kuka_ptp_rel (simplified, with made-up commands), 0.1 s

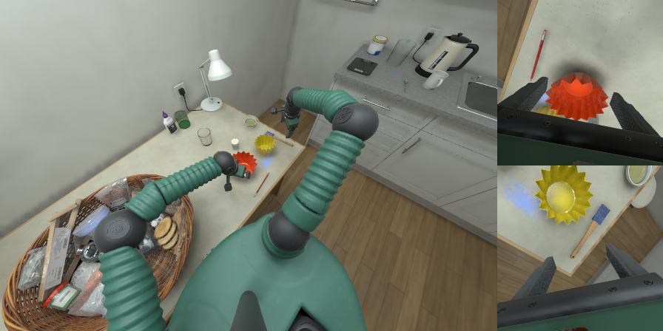R joints 90 47 49 90 -50 46 99, 364 -678 196, 17 -26 -95, 80 -52 28, 88. L joints -17 72 71 83 -82 56 36, 388 -318 145, 16 -33 -93, 90 43 0, 110. Torso joints 613. Base. Camera 79 -57 846, 36 -40 -84, -75 -66 0

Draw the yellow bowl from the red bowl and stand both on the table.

R: PTP_REL {A1 -0.06, A2 0.07, A3 -0.03, A4 -0.10, A5 -0.01, A6 0.05, A7 -0.01}
L: PTP_REL {A1 1.04, A2 -1.58, A3 0.82, A4 1.63, A5 1.03, A6 0.42, A7 0.40}
